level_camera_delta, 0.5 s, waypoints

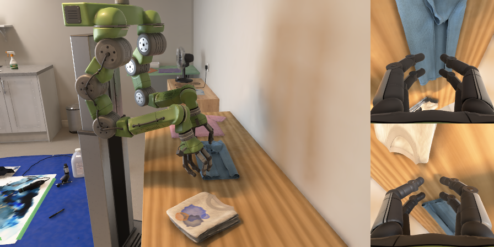R 60 587 1060, 36 93 -11, -79 36 49, 31, tips 19 -24 147, 18 23 147, -18 23 147, -18 -24 147. L 95 577 1335, 33 94 -11, 94 -33 0, 30, tips 18 23 147, 18 -23 147, -18 -23 147, -18 24 147. Base. Camera 688, 0 34 94, 100 1 0

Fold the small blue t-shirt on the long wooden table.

R507502587515543509503t500499500i500502500m500502500r500499500 L575502446510561510504t500502500i500498500m500498500r500500500 B500500500
